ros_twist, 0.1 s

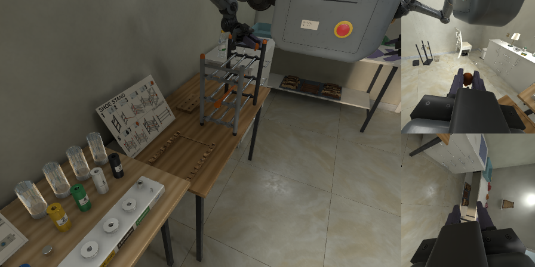R 521 -253 468, 67 55 -50, 37 34 87, 40. L 154 284 495, -42 -88 -22, -90 44 -6, 23. Base. Camera -944 -87 862, 67 41 -62, 52 -85 0

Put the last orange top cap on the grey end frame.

right_twist: {linear: {x: 0.000, y: 0.000, z: 0.000}, angular: {x: 0.00, y: 0.00, z: 0.00}}
right_gripper: {position: 0.040}
left_twist: {linear: {x: -0.156, y: 0.049, z: -0.003}, angular: {x: -0.23, y: 0.24, z: -0.01}}
left_gripper: {position: 0.000}
cmd_vel: {linear: {x: -0.002, y: -0.004}, angular: {z: 0.00}}
